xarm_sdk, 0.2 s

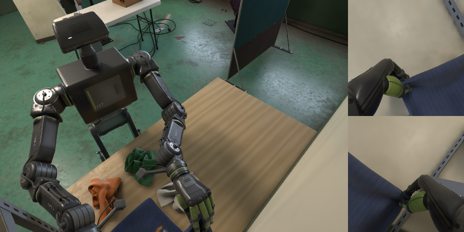R 810 -229 1230, 77 3 -64, 63 9 77, 3, tips 18 35 125, 22 53 126, 7 52 127, -13 48 122, -28 49 109. L 778 -16 1233, 77 -23 -60, -63 -9 -77, 3, tips 14 -34 125, 22 -52 126, 2 -51 126, -13 -48 122, -27 -49 110. Base. Camera 876 -126 1849, -56 34 -76, 56 82 -5
right.set_servo_cartesian([809.6, -229.4, 1230.2, 129.7, 2.7, 94.6])
right.set_gripper_position(22)
right.move_thumb(18.0, 34.9, 125.5)
right.move_index(21.6, 52.6, 126.3)
right.move_middle(7.5, 52.2, 126.7)
right.move_ring(-12.7, 47.6, 122.0)
right.move_little(-28.0, 49.1, 109.3)
left.set_servo_cartesian([778.2, -16.3, 1232.8, -127.6, -12.4, -97.3])
left.set_gripper_position(25)
left.move_thumb(13.9, -33.8, 125.3)
left.move_index(22.1, -52.1, 126.2)
left.move_middle(2.4, -51.1, 126.1)
left.move_ring(-12.5, -48.3, 121.8)
left.move_little(-27.3, -48.8, 109.5)
base.move(0.0, 0.0, 0.0)

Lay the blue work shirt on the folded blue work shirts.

right.set_servo_cartesian([813.5, -235.8, 1222.7, 129.8, 2.6, 95.1])
right.set_gripper_position(0)
right.move_thumb(19.9, 73.4, 106.6)
right.move_index(18.0, 28.4, 115.5)
right.move_middle(5.3, 39.9, 120.1)
right.move_ring(-12.7, 47.4, 122.0)
right.move_little(-27.9, 49.6, 109.2)
left.set_servo_cartesian([782.0, -22.7, 1225.4, -127.3, -12.4, -97.2])
left.set_gripper_position(0)
left.move_thumb(19.3, -72.7, 106.8)
left.move_index(18.4, -29.5, 116.0)
left.move_middle(4.5, -40.7, 120.4)
left.move_ring(-11.8, -43.7, 120.0)
left.move_little(-27.1, -49.5, 109.5)
base.move(0.2, -0.1, 0.0)
